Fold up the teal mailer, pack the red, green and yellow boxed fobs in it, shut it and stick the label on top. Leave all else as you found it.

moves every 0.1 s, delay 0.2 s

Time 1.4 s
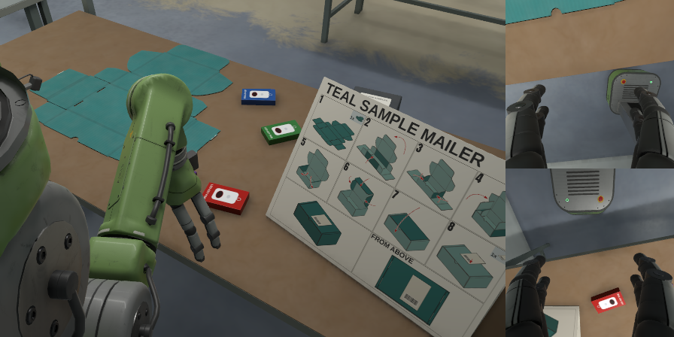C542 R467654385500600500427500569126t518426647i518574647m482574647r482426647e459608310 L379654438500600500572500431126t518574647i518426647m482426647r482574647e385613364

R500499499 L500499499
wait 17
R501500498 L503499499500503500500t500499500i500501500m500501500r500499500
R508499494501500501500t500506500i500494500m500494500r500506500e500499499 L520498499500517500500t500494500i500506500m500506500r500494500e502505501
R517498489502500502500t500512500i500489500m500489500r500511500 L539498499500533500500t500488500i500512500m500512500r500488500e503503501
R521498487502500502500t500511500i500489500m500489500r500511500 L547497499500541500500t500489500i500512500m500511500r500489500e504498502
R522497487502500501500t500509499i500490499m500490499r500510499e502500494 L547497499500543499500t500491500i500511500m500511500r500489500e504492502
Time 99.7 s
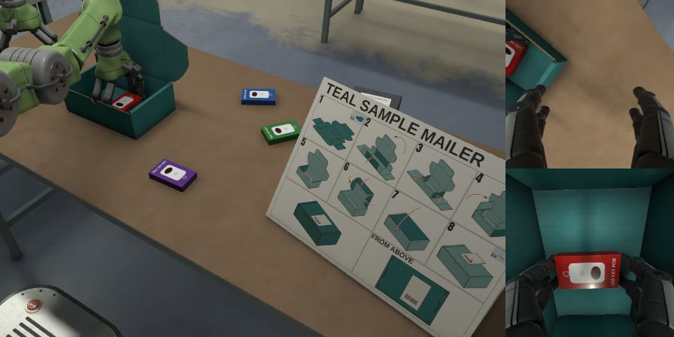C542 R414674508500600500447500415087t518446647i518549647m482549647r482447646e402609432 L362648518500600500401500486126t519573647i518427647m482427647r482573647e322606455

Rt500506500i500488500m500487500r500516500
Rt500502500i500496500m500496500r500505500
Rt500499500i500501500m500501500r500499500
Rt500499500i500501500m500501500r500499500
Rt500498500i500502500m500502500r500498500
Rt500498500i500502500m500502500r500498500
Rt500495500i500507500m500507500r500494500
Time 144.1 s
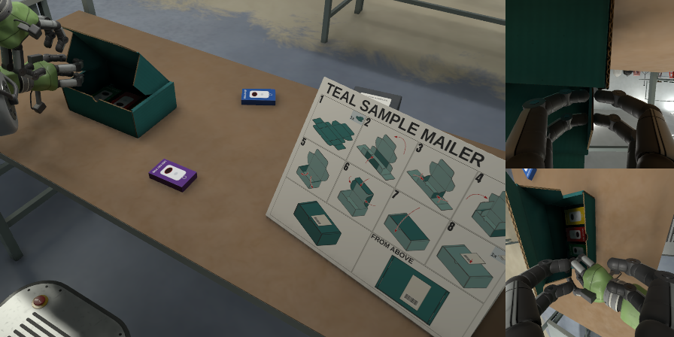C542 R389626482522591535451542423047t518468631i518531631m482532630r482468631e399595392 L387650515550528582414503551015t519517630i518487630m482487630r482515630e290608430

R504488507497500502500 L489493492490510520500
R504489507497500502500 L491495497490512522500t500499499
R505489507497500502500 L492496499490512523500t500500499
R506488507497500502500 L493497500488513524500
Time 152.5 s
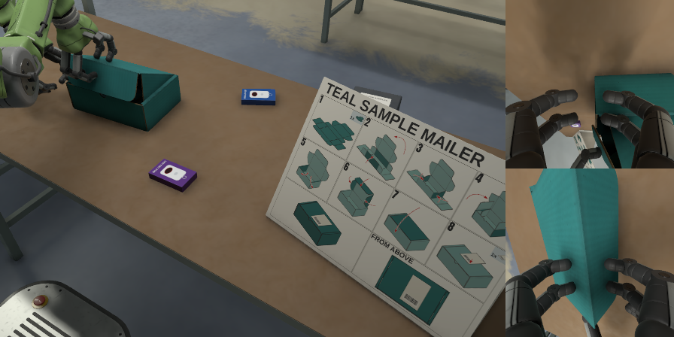C542 R404647507516595527452531418042t518469631i518527629m482531630r482472630e398598414 L377662509548584473551499586032t518524630i518476630m482476631r482523631e320603454

R502499501503497499500i500497499m500494499r500503499
R503499502504496498500t500503498
R504498504505496497500t500504499i500495500m500493499r500504500 Lr500499502
R504498505506495497500t500503499i500496500r500503500 Lr500500502
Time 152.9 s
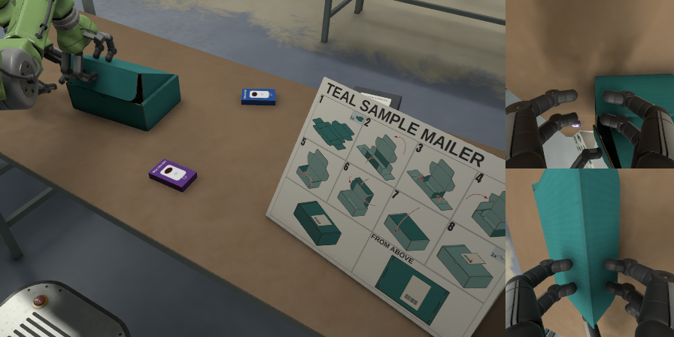C542 R405647507517594530455535418039t518471630i518526629m482529630r482474629e399599412 L377662509548584473551499586032t518524630i518476630m482476631r482522630e320603454

R503498505506495498500 Lr500501502
R502499503 Lr500502502
R501500501502499499500 Lr500503502
hold
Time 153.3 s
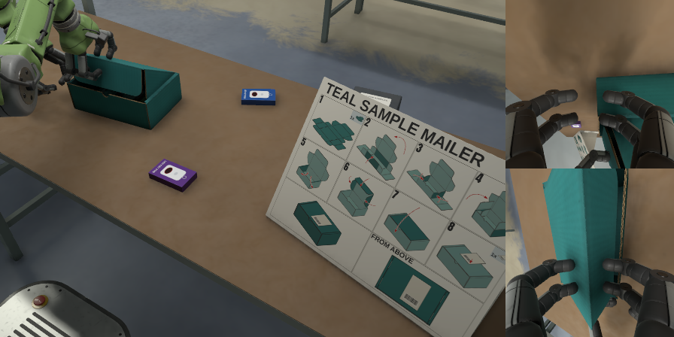C542 R406646509517591537461541418034t518474629i518524629m482526629r482475629e399600410 L377662508547584473551499586032t518524630i518476630m482476631r482521630e320603454

Lr500504502
Lr500504502
R500503499503500499500 Lr500505502
R499508497507500497500
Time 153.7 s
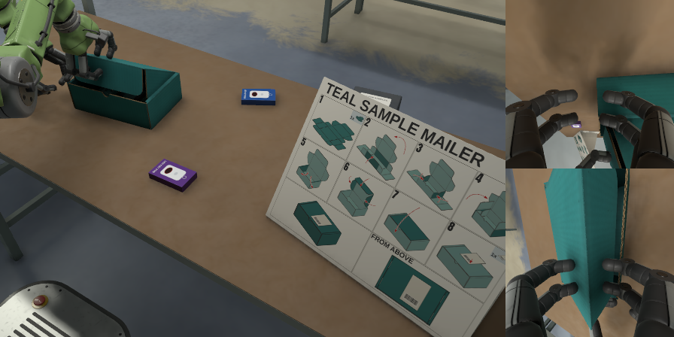C542 R406646509518591538462542418034t518474629i518524629m482525629r482475629e399600409 L377662508547584472551499586032t518524630i518476630m482476631r482522630e320603454

R498512495510500496500 Lr500505503
R498513495510500496500 Lr500505503
R498512494502498499500 Lr500505503
R497511492491496503500 Lr500505503
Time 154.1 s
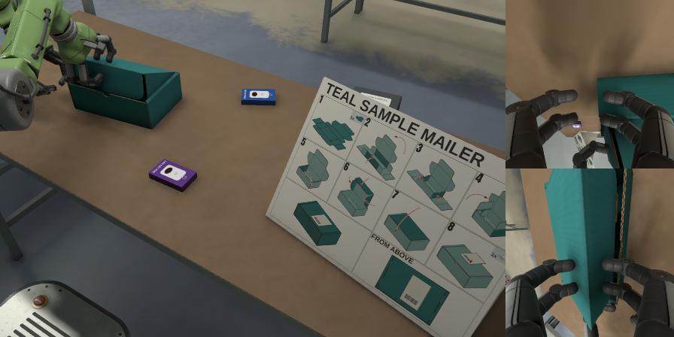C542 R405650508522585548464553423034t518474629i518524629m482525629r482475629e399603401 L377662508547584472551499586032t518524630i518476630m482476631r482523630e320603454

R498510492482497507500 Lr500505503
R498510493477499509500t500503500i500496499m500496499r500505499
R498510494478500509500 L500500499r500506503
R498509495481500508500t500503500m500497500r500505499 L500498499
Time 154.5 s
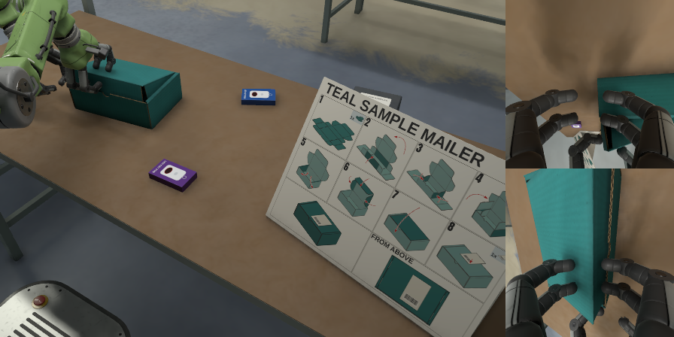C542 R404655505513595529463532413032t518475629i518522629m482523629r482475629e399601409 L377662508547584472551499586032t518524630i518476630m482476631r482523630e320603454

R499510496485500506500t500503500i500497500m500497500r500505500 L501494498r500506503
R499509497489500505500t500504499i500497499m500496499r500505499 L501490498
R499508497493500503500t500502500i500499500m500499500r500502500 L502488500500494500500r500502501
R500506497496500502500t500500501i500502501m500502501r500499501 L504486503500486500500r500497498
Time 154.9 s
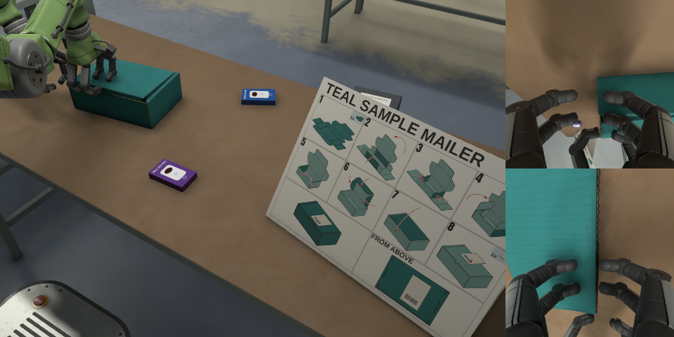C542 R403659503503600507461508408024t518478629i518519628m482519628r482481628e400597421 L377660508547584472551500586032t518524630i518476630m482476631r482528633e320603453

R500497497t500498501i500503501r500497501 L504483506501488503500r500496498
R500484498t500498501i500503501m500503501r500497501 L503481509503495506500r500496498
R500473500t500497502i500505502m500505502r500495502 L503484509504499507500
R500470500t500498501 L503489506503500507500
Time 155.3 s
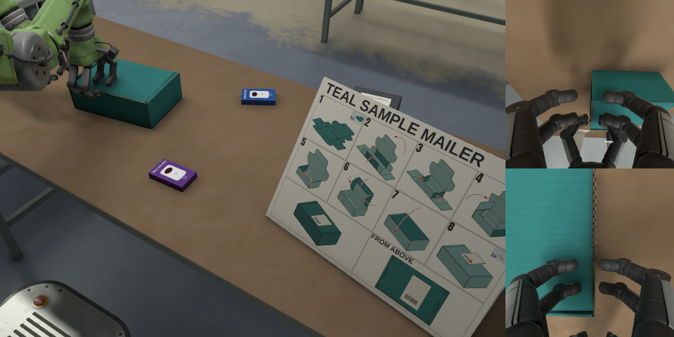C542 R403658502501600503461504408027t518477630i518521629m482521629r482479629e400595423 L378654511547586481538500592032t518524630i518476630m482476631r482525631e320602452

R500477500 L502494503501500505500
R500489500i500501500m500501500r500499500 Le501494502
R500497499
hold
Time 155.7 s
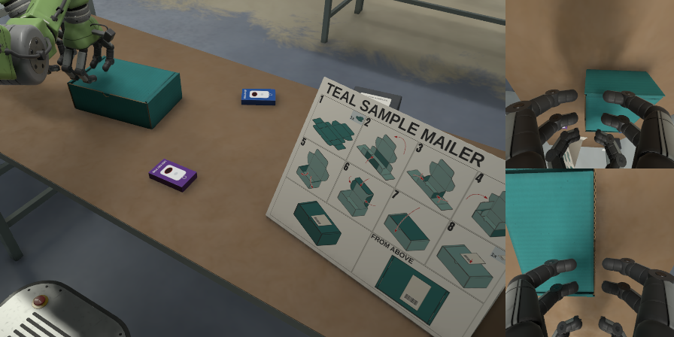C542 R403649503501600504461504408033t518476631i518525631m482525631r482475631e400593423 L379651513540590483538500592032t518524630i518476630m482476631r482524631e321600454

hold
R503498488499513502500t500499500i500501500m500501500r500499500 L508498511504496503500t500502500i500498500m500498500r500502500
R505497477498526505500t500493501i500507500m500507500r500493500e504501484 L517496524507493506500t500507500i500492500m500492500r500507500e505501506
R506497473498531507500t500490505i500512507m500512507r500488507 L521495529508491508500m500493500
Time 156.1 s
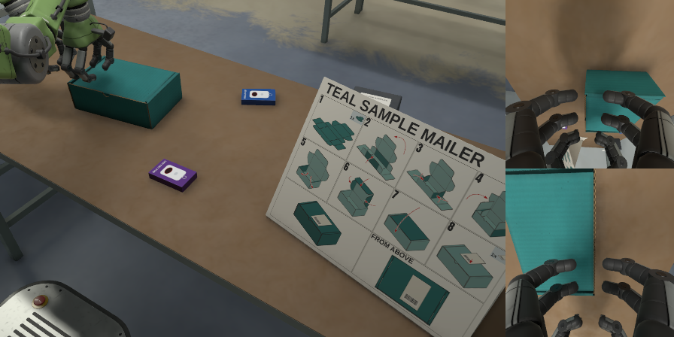C542 R403648501500600503455503411033t518475631i518525631m482525631r482475631e401593422 L380651515539591486536499593033t518525630i518476630m482476631r482525631e322600455

R507497473497531507500t500487511i500515514m500515514r500485514 L522496529508491508500i500495500
R507497472497531507500t500484514i500514513m500514513r500486513 L521496528509491507500
R506496473497531507500t500484510i500516508m500516508r500484508 L520496528509490507500
R505497472497531507500t500484504i500518503m500518503r500482503 L520495529509490507500
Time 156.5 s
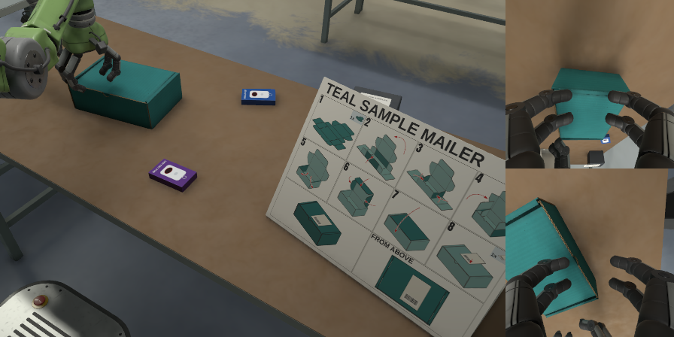C542 R406647489491600502420494441066t519459642i518542643m482541643r482458643e402595412 L389650528530595501525491597047t518531630i518469631m482469631r482531631e329598463

R506497472497530507500t500481501i500519501m500519501r500481501 L520496529509491508500
R506498472497530507500t500483500i500519500m500519500r500481500 L520496528509491508500
R506497473497531506500t500486500i500515500m500515500r500485500 L521496528509491507500
R506497473497531506500 L521496529509491507500
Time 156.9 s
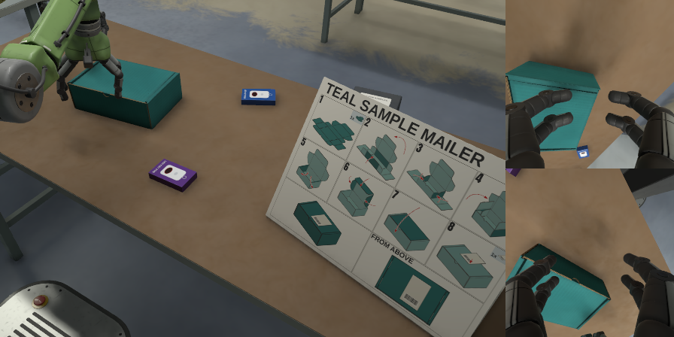C542 R408646478482598504403483482112t519436647i518564647m482564647r482436647e402598401 L398648541518597516513482597047t518531630i518469631m482469631r482531631e339595471

R505497473497530507500t500495500 L520496529509490507500
R505498472497530507500t500496499 L520496529509490507500
R505498474497529506500t500499499 L519496527509491507500
R502498484498518504500 L512497516
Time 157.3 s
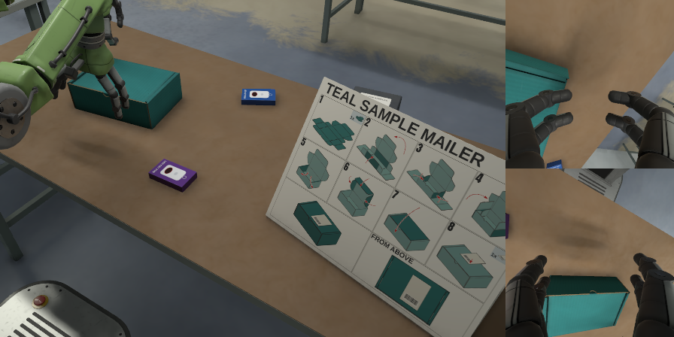C542 R410644467476596511408474528126t519427647i518573646m482573646r482427646e399600389 L406647555504596529502471596047t518531630i518469631m482469631r482531631e351588480

R500499494
L498500500501500500500
hold
hold
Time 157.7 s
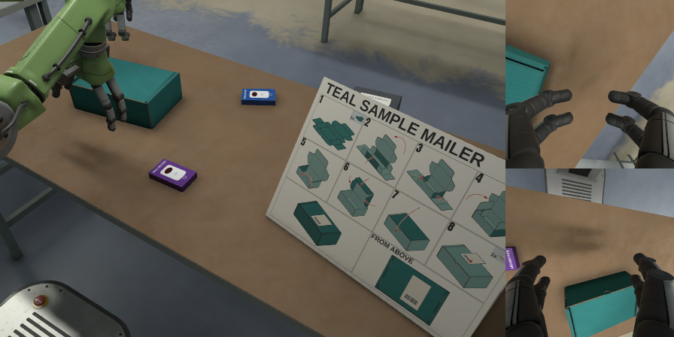C542 R411644462474596513414471543126t519427646i518573646m482573646r482427646e397600385 L410646559499594534499466594047t518531630i518469631m482469631r482531631e355585483

hold
hold
B501498499
B503492495
B506484489
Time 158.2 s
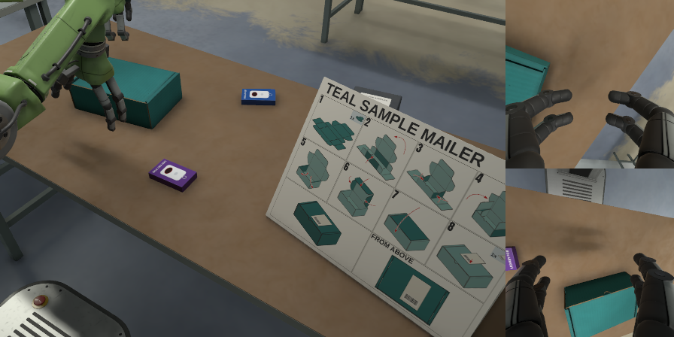C542 R411644463474596513414471543126t519427646i518573646m482573646r482427646e398600385 L409646559500594534499466594047t518531630i518469631m482469631r482531631e356585482

B508474482
B511466476
B514458472
B516452468
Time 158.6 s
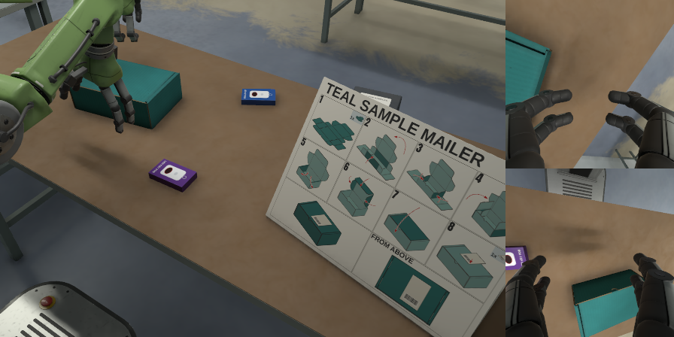C542 R421644458475596514416472546126t519427646i518573646m482573646r482427646e407600380 L423646555501594534502466594047t518531630i518469631m482469631r482531631e370585479

B517446464
B518442460
B519439458
B519437456
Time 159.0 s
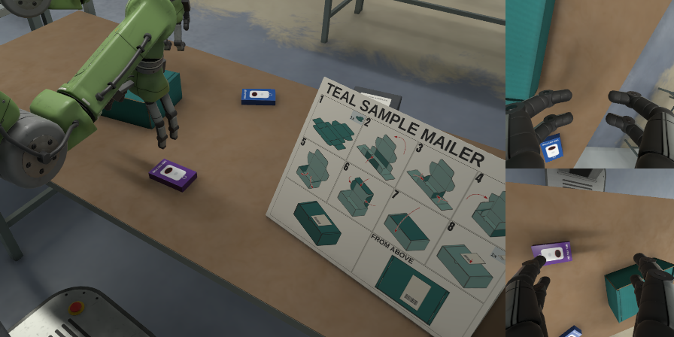C542 R449644445476596516421471554126t519427646i518573646m482573646r482427646e428600368 L461646541504594534512466593047t518531630i518469631m482469631r482531631e401585470

B519436456
B519436457
B519438458
B519441460
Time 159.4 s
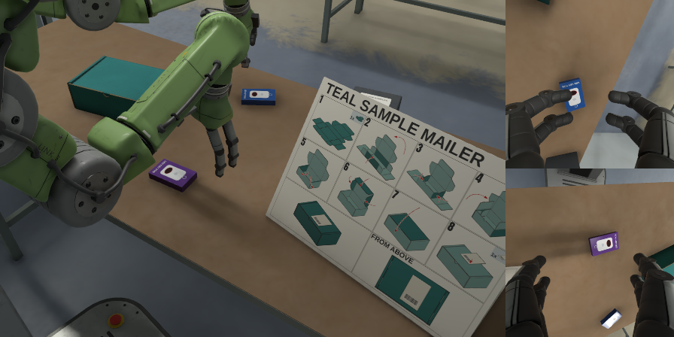C542 R481644423478596519429471564126t519427646i518573646m482573646r482427646e450600349 L505646517509594533524466591047t518531630i518469631m482469631r482531631e437585455

B517446463
B516451467
B514458471
B511466476
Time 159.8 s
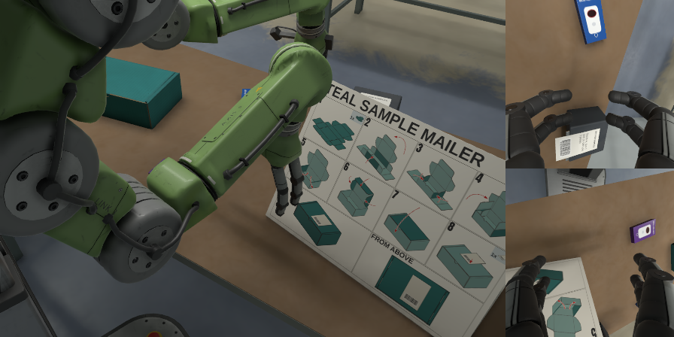C542 R508644400481596522437471572126t519427646i518573646m482573646r482427646e468600331 L543646490512594532534466587047t518531630i518469631m482469631r482531631e467585438

B508474481
B506482487
B504491494
hold
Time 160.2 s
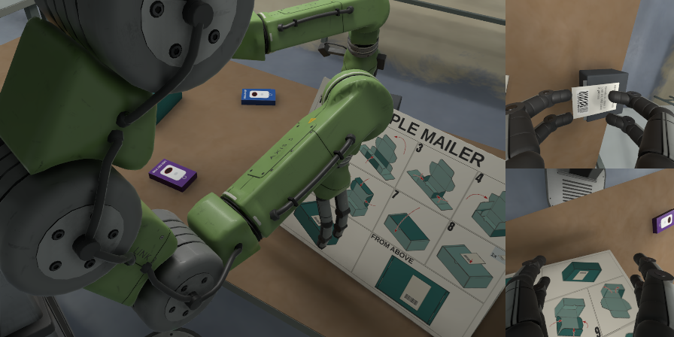C542 R522644385482596523442471576126t519427646i518573646m482573646r482427646e476600321 L563646473514594531540466585047t518531630i518469631m482469631r482531631e481585428

hold
hold
hold
hold
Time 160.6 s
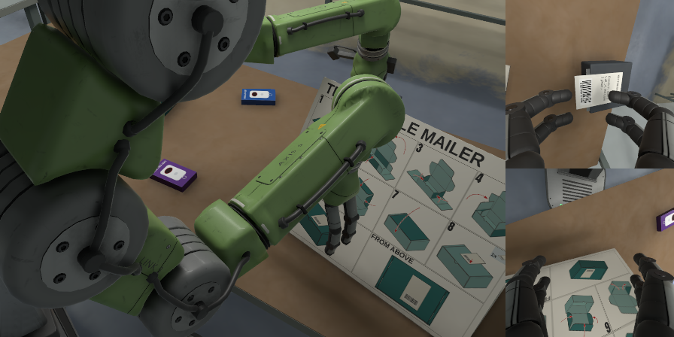C542 R523644385483596523442471576126t519427646i518573646m482573646r482427646e476600321 L564646472515594531541466585047t518531630i518469631m482469631r482531631e482585427

L500502498
L500519501499499501500
L500535505498497501500
L500536504
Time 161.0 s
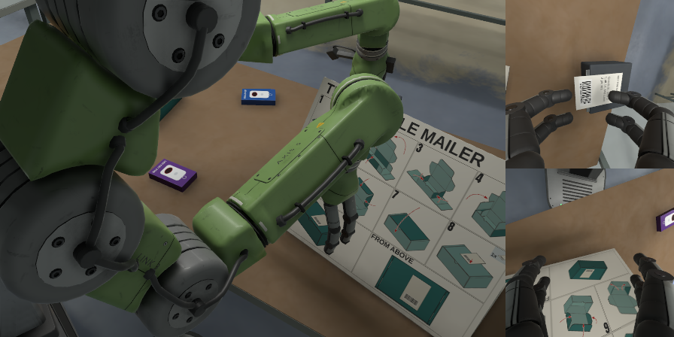C542 R523644384482596523442471576126t519427646i518573646m482573646r482427646e476600321 L564647472515594531541466585047t518531630i518469631m482469631r482531631e483585428

L501528502499499500500
L501517503500500499500
L502507505502500499500
L503502507502500499500
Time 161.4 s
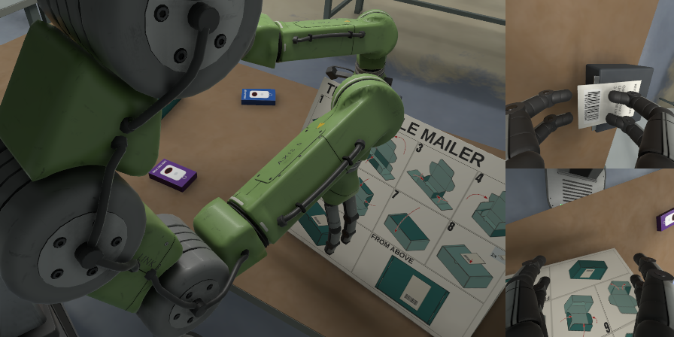C542 R523644385483596523442471576126t519427646i518573646m482573646r482427646e476600321 L565662474512595529539468587047t518531630i518469631m482469631r482531631e487583430

L503500509
L501499507
hold
hold
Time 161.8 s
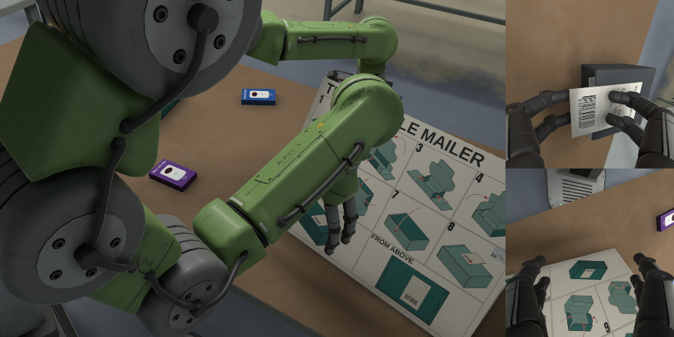C542 R523644384483596523442471576126t519427646i518573646m482573646r482427646e476600321 L567663477513594531538466586047t518531630i518469631m482469631r482531631e489581432

hold
L499499499
hold
Lt500496500i500505500m500505500r500495500
